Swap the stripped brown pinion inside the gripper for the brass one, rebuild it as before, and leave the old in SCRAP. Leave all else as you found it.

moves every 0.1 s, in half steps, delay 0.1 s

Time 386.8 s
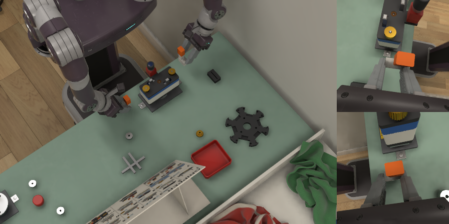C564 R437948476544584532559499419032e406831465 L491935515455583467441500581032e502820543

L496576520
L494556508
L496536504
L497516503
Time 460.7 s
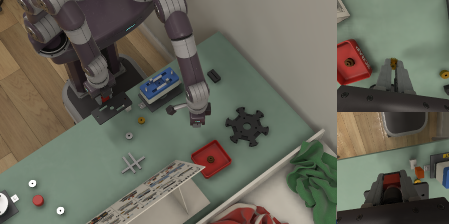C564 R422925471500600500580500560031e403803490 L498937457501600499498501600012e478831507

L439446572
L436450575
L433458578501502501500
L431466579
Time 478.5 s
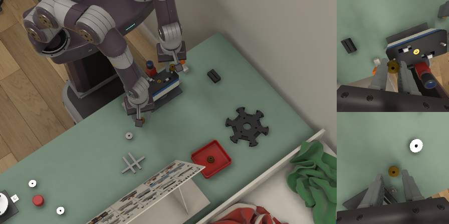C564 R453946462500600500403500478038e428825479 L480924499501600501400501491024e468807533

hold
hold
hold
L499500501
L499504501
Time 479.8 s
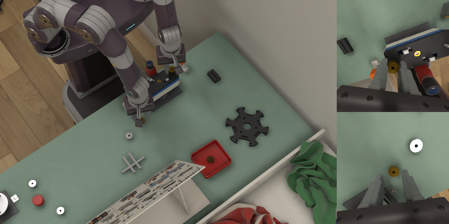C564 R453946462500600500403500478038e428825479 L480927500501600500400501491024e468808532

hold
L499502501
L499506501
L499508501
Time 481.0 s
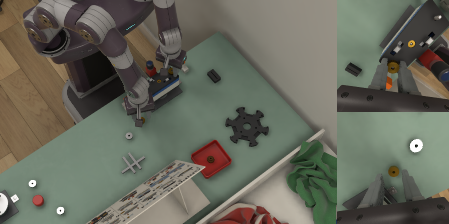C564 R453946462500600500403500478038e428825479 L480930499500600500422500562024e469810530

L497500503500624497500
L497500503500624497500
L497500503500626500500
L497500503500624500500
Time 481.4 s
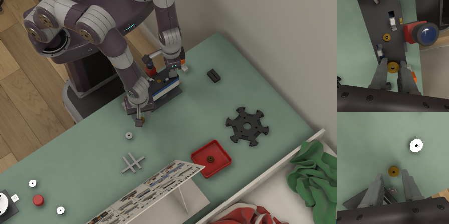C564 R453946462500600500403500478038e428825479 L480930499500600499500501600024e469810530

L497500503501624499500
L497500503501624499500
L497500503501624499500
L497500503501624499500
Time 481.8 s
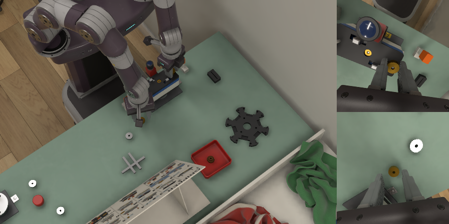C564 R453946462500600500403500478038e428825479 L480930499499600500578501562024e469810530

L497500503501624499500
L497500503500624497500
L497500503500626497500
L497500503500626497500
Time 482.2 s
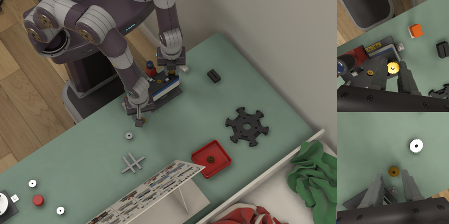C564 R453946462500600500403500478038e428825479 L480930499499600500598501478024e469810530

L497500503500624497500
L497500503500624497500
L497500503500624497500
L497500503500626497500
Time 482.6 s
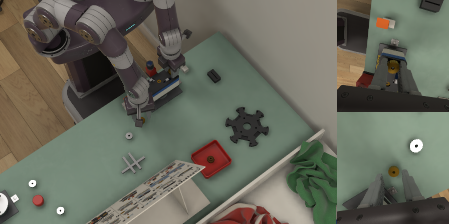C564 R453946462500600500403500478038e428825479 L480930499500600501544501410024e469810529

L497500503500624500500
L497500503500624500500
L497500503501624499500
L497500503500626497500
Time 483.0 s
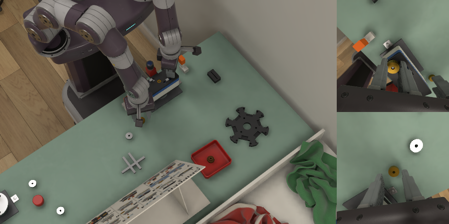C564 R453946462500600500403500478038e428825479 L480930499500600500457500410024e469810529

L499500501500580500510
L499500501500486500506
L497500503500408500500
L499498501500378500500
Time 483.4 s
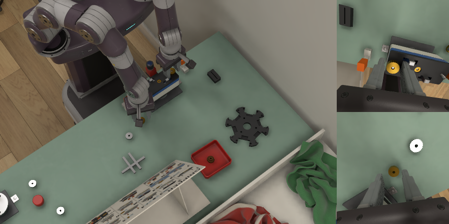C564 R453946462500600500403500478038e428825479 L480930500500600500435500424030e469810529

R499498501 L499498501499376501500
L499498501499376501500
L500498503501376501500
L499498501501374501500
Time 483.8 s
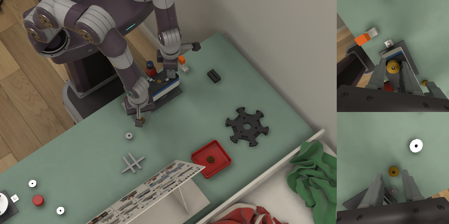C564 R453946462500600500403500478038e428825479 L480930500500600500519500402030e469810529

L499500501500374500500
L499500501499376501500
L499498501499378501500
L499498501499376501500
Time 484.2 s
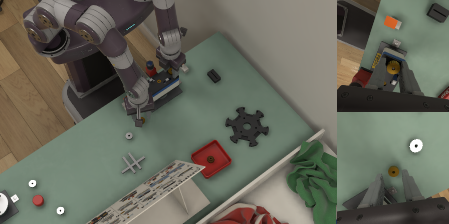C564 R453946462500600500403500478038e428825479 L480930500500600500589500454030e469810529

L499498501501376501500
L499498501501376501500
L499498501499376501500
L497498500499376501500
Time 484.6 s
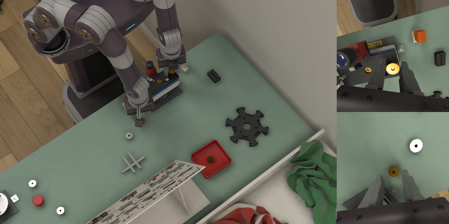C564 R453946462500600500403500478038e428825479 L480930500500600501591500541030e469810529

L499498501499376501500
Re501500499 L500500500500376500500e498504504
L500500500499374501500
L499498501499376501500
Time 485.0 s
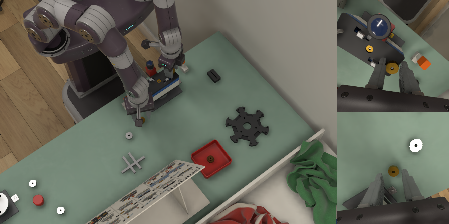C564 R453946462500600500403500478038e428825479 L480930500500600500525500597030e469811530

L499496501499376501500
L499498501500376503500
L499500501500376503500
L499500501500376500500
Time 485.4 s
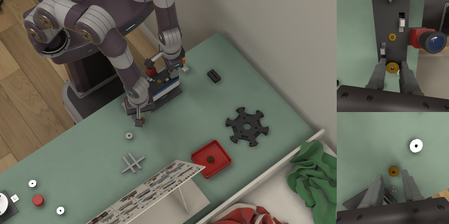C564 R453946462500600500403500478038e428825479 L480930500499600499440500580030e469810530

L499498501500376500500
L499498501500376500500
L499498501500398500500
L499498501500446500500
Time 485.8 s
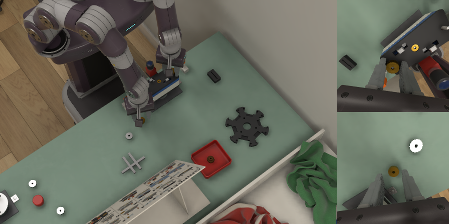C564 R453946462500600500403500478038e428825479 L480930500500600500400500504030e469810530

hold
hold
L499500501499550499490
L499500501499600499500
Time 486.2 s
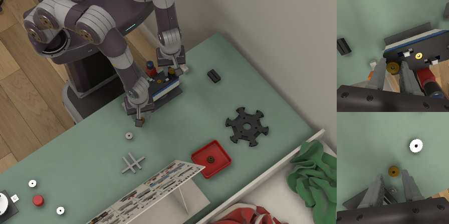C564 R453946462500600500403500478038e428825479 L480930500500600500400500493030e469810530

L499498501501624499500
L499498501501624499500
L497498503501624499494
L497498503500624500500
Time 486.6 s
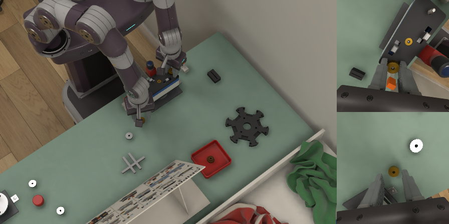C564 R453946462500600500403500478038e428825479 L480930500500600500430500571024e469810530

L497498503500626500500
L497498503499626499500
L497498503500624497500
L497498503500624497500
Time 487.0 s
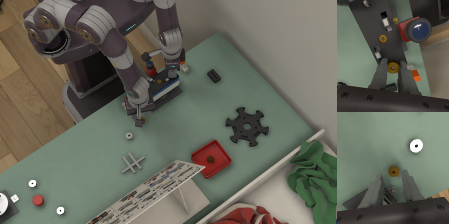C564 R453946462500600500403500478038e428825479 L480930499499600499513501599024e469810530

L497498503501624499500
L497498503501624499500
L497498503501624499500
L497498503501624499500
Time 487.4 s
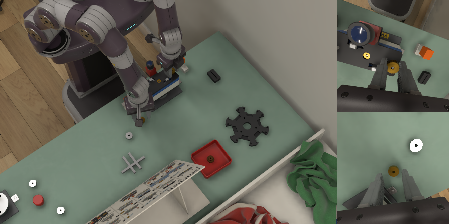C564 R453946462500600500403500478038e428825479 L480930499499600500585501552024e469810530

L497500503501624499500
L497500503501624499500
L497498503500624497500
L498498504500624497500
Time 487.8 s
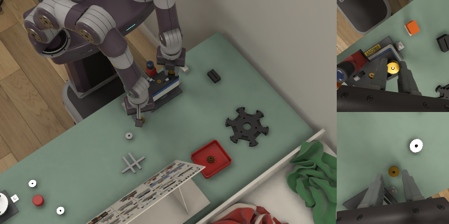C564 R453946462500600500403500478038e428825479 L480930499499600500594501466024e469810529

L498498504500626497500
L498498504500626497500
L498498504500624497500
L497498503500624497500
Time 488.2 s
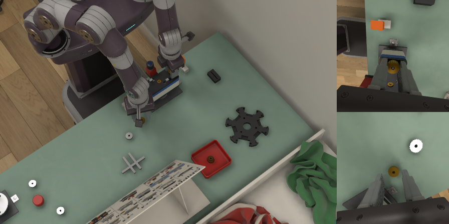C564 R453946462500600500403500478038e428825479 L480930499500600500531500405024e469810529

L497498503500624497500
L499498501501624499500
L499498501501624499500
L499498501500608500510
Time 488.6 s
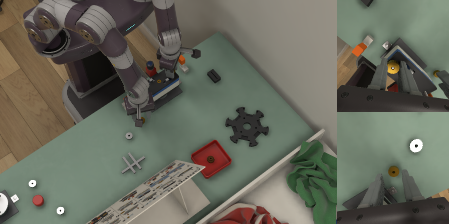C564 R453946462500600500403500478038e428825479 L480930499501600500445501416024e469810529

L499498501500526500505
L499498501500434500500
L499500501500386500500
L499500501500376500500
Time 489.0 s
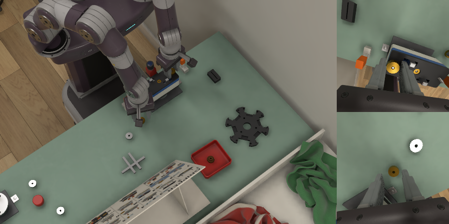C564 R453946462500600500403500478038e428825479 L480930500500600500446500416029e469810529

L499498501500374500500
L499498501499376501500
L499498501499376501500
L499498501500374503500
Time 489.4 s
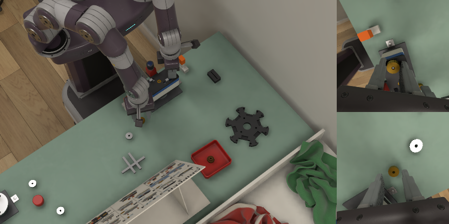C564 R453946462500600500403500478038e428825479 L480930500500600500532500405029e469810529

L499498501501376501500
L499500501500376500500
L499500501500376500500
L499498501499376501500
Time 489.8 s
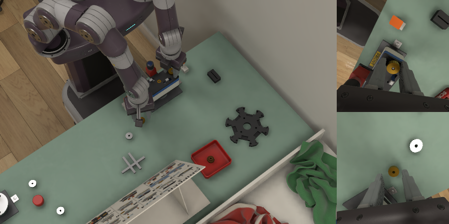C564 R453946462500600500403500478038e428825479 L480931500500600500594500466029e469810529

L499498501499374501500
L499498501499374501500
L499498501500376503500
L499498501500376503500
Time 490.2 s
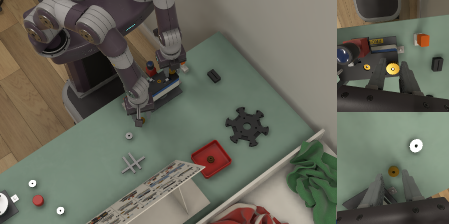C564 R453946462500600500403500478038e428825479 L480930500500600500585500553029e469810529

L499498501500376500500
L499498501500376500500
L499500501499376501500
L499500501499376501500
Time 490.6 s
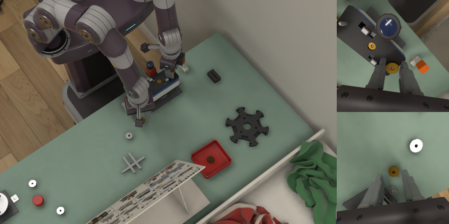C564 R453946462500600500403500478038e428825479 L480930500500600500512500599029e469810529

L499498501499376501500
L500498500499376501500
L500498500499376501500
Re501500499 L499498501500376500500e497504506
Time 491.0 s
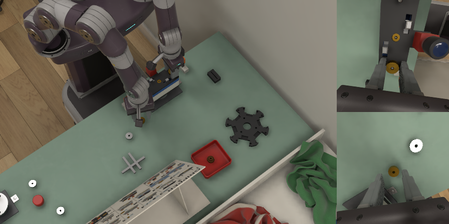C564 R453946462500600500403500478038e428825479 L480930500500600499430500571029e469810529

L499498501500376500500
L499498501500392500490
L499498501500476500500
L499498501500566500500
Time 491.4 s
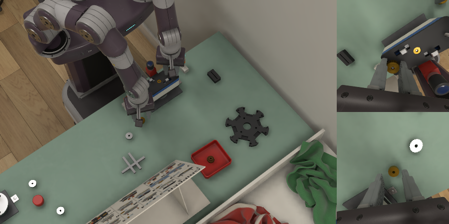C564 R453946462500600500403500478038e429825479 L480930500501600500400501501024e469811530

L499498501500614500500
L499498501500624500495
L499498501500626497500
L497498503500624497500
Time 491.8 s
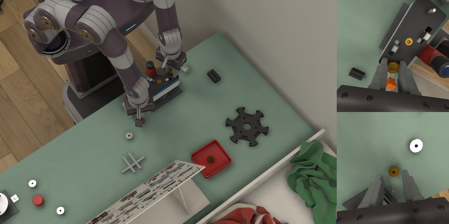C564 R453946462500600500403500478038e429825479 L480930500500600499430500572024e469811530

L496500501501624499500
L496500501500624500500
L497498503500626500500
L497498503500626500500
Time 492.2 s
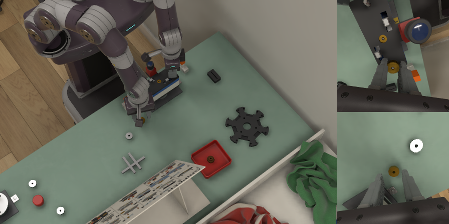C564 R453946462500600500403500478038e429825479 L480930499500600500513501599024e469811530

L497498503501624499500
L497498503500624497500
L497500503500624497500
L497500503501624499500
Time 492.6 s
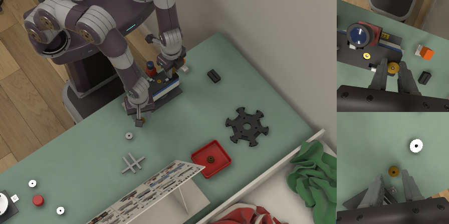C564 R453946462500600500403500478038e428825479 L480930499500600500585501552024e469811530

L497498503501626499500
L497498503501624499500
L498498504500624497500
L498498504500626497500
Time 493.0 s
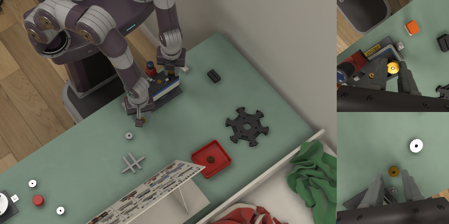C564 R453946462500600500403500478038e429825479 L480931499499600500594501466024e469811530

L498500504500626497500
L498500504500624497500
L498500504500624497500
L498498504500624497500
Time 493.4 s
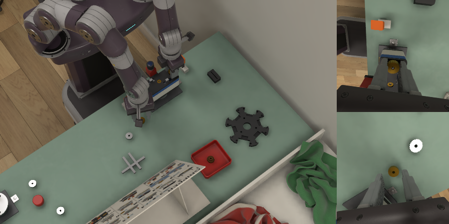C564 R453946462500600500403500478038e428825479 L480931499500600500531500405024e469811529

L500498503501624499500
L499498501501624499500
L499500501500624497500
L499500501500618497500
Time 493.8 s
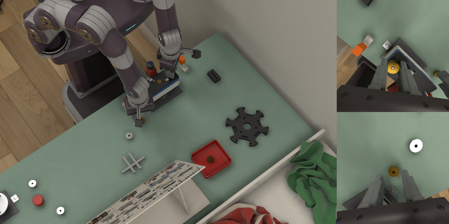C564 R453946462500600500403500478038e429825479 L480931500500600500446500416024e469811529

L499500501500576500500
L499498501500530500500
hold
hold
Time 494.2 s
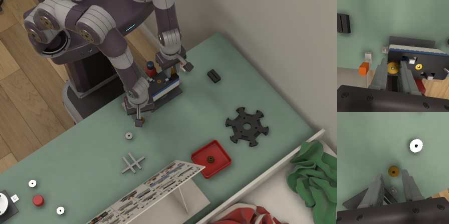C564 R453946462500600500403500478038e429825479 L480931500500600500414500448024e469811529

L499498501500450500510
L499498501500400500505
L499498501500376500500
L499500501499374501500
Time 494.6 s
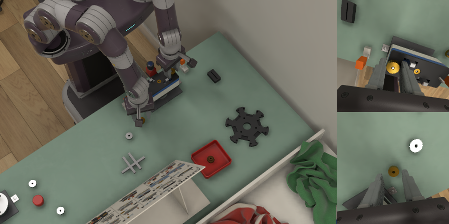C564 R453946462500600500403500478038e429825479 L480931500501600500446501416029e469811529

L499500501499376501500
L499498501499376501500
L499498501501376501500
L499498501501374501500
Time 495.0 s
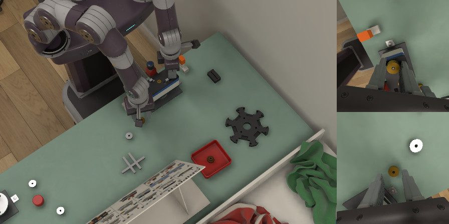C564 R453946462500600500403500478038e429825479 L480931500500600500532500405029e469811529

L499498501500376500500
L499498501499376501500
L499500501499376501500
L499500501499376501500
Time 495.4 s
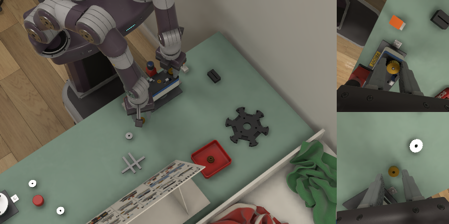C564 R453946462500600500403500478038e429825479 L480931500500600500594500466029e469811529

L499498501501376501500
L499498501500376503500
L499498501499376501500
L499498501500376500500
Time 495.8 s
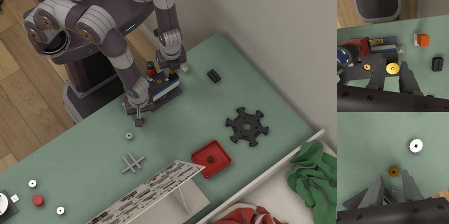C564 R453946462500600500403500478038e429825479 L480931500499600500585501552029e469811529

L499498501500376500500
L499500501499374501500
L499500501499374501500
L499498501499376501500
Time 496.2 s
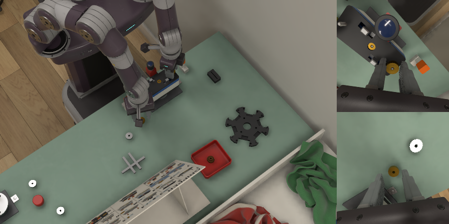C564 R453946462500600500403500478038e429825479 L480931500500600500512500599029e469811529

L499498501499376501500
L499498501499376501500
L499498501499376501500
L499498501500376500500
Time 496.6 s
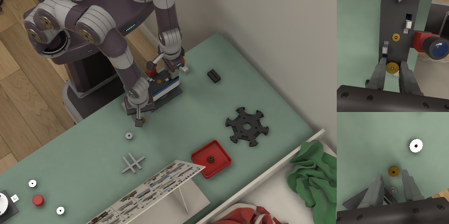C564 R453946462500600500403500478038e429825479 L480931500500600499430500571029e469810529

L500498500500376500500
L500498500499392501491
L499500501500476500500
L499500501500566500500
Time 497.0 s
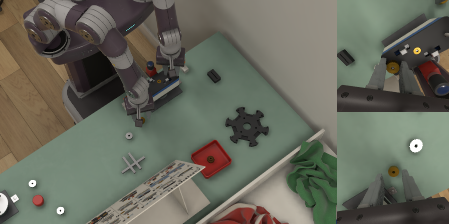C564 R453946462500600500403500478038e429825479 L480931500500600499400500501024e469810529

L499500501501614499500
L499500501500626497494
L497500503499626499500
L497500503500624500500
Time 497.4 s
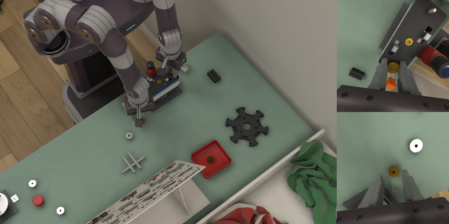C564 R453946462500600500403500478038e429825479 L480931500500600499431501572024e469810529

L497500503501624499500
L497500503501624499500
L497500503501624499500
L497498503501626499500
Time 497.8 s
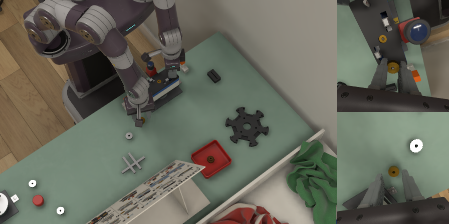C564 R453946462500600500403500478038e429825479 L480931499500600499512501599024e469810529

L497500503501626499500
L497500503501624499500
L497500503501624499500
L497500503501624499500
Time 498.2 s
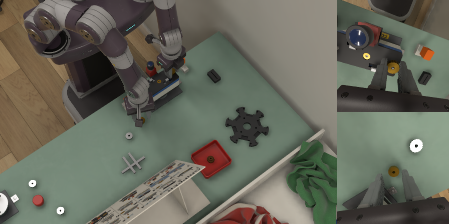C564 R453946462500600500403500478038e429825479 L480931499499600500585501552024e470811529

L497498503501626499500
L497498503501626499500
L497498503500624497500
L498498504500624497500
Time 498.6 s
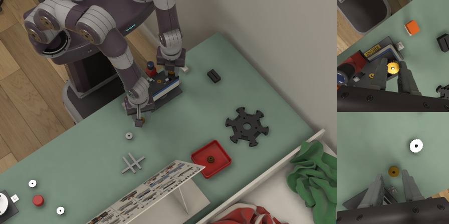C564 R453946462500600500403500478038e428825479 L480931499499600501594501465024e469811529

L498498504500624497500
L498498504501624499500
L498498504501624499500
L497498503500624497500
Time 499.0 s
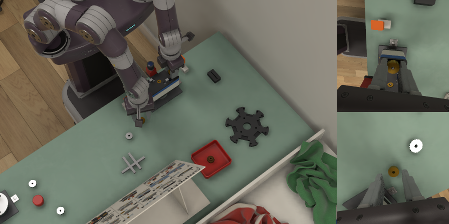C564 R453946462500600500403500478038e428825479 L480931499500600501531501405024e469811529

L499498501500624497500
L499498501500626500500
L499498501500626500500
L499498501501608499510
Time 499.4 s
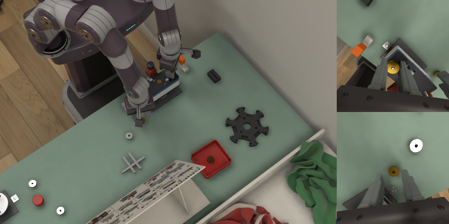C564 R453946462500600500403500478038e429825479 L480931499500600500445500417024e469811529

L499498501500524500505
L499498501500434500500
L499498501500386500500
L499500501500376500500
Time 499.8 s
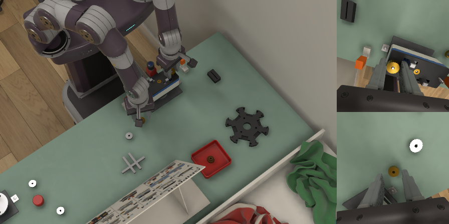C564 R453946462500600500403500478038e429825479 L480931500500600500446501416029e469811529

L499500501500374500500
L499498501500374500500
L499498501499376501500
L499498501499376501500
